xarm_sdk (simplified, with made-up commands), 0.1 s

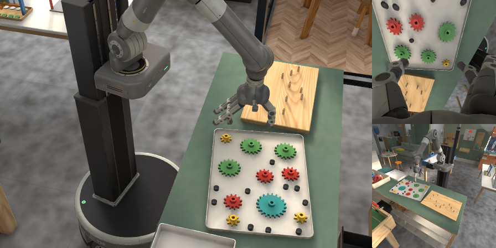R 572 -9 198, -2 0 -100, -93 -37 2, 122, tips 0 -76 176, 30 121 160, 0 69 178, -30 121 160. Base. Camera 950 -1252 1350, -34 66 -67, 89 46 0
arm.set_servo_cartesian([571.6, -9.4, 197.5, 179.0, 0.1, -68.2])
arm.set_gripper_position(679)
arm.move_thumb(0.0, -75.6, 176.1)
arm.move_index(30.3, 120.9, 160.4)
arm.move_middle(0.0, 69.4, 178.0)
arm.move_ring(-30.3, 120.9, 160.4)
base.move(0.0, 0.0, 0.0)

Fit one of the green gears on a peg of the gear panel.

arm.set_servo_cartesian([558.7, -44.0, 161.0, 178.5, 0.1, -62.5])
arm.set_gripper_position(587)
arm.move_thumb(0.0, -68.6, 176.1)
arm.move_index(30.3, 124.7, 156.7)
arm.move_middle(0.0, 57.3, 178.0)
arm.move_ring(-30.3, 124.7, 156.7)
base.move(0.1, 0.0, 0.0)
